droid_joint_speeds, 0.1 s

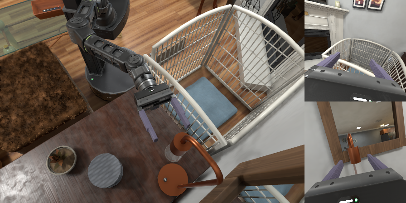R joints -88 -57 -85 63 13 -30 82, 499 -904 432, 53 -84 11, -85 -53 0, 90. L joints -8 -12 -24 142 105 27 28, 523 209 264, 85 -40 -33, -44 -90 -6, 110. Torso joints 582. Camera 440 -1070 928, -1 44 -90, 99 13 6

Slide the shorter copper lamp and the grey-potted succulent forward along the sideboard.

[-0.50, -0.08, -0.16, -0.78, 0.02, 0.35, -0.16, 0.32, 0.00, 0.00, 0.00, 0.00, 0.00, 0.00, 0.00, 0.00, 0.000]
